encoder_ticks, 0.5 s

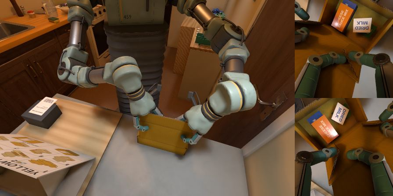R joints 50 15 -50 93 88 -112 92, 542 -5 190, 17 33 -93, 98 -1 18, 26, tips 0 -24 145, 12 8 142, -23 10 145. L joints 73 18 -76 53 -118 102 123, 597 97 189, -17 -33 -93, -56 81 -18, 12, tips 0 19 143, 5 -1 138, -18 -6 143. Torso joints 485. Base. Camera 838 -88 649, -68 14 -72, 18 98 3
2622,2214,1478,3109,3054,770,3091,26,0,-24,145,12,8,142,-23,10,145,2883,2254,1179,2647,710,3211,3446,12,0,19,143,5,-1,138,-18,-6,143,485,0,0,2048

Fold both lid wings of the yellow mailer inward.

2650,2234,1441,3124,3133,678,3242,61,0,-43,147,29,17,147,-31,18,147,2901,2267,1150,2664,663,3212,3528,64,0,44,147,35,-22,146,-31,-18,146,485,0,0,2048
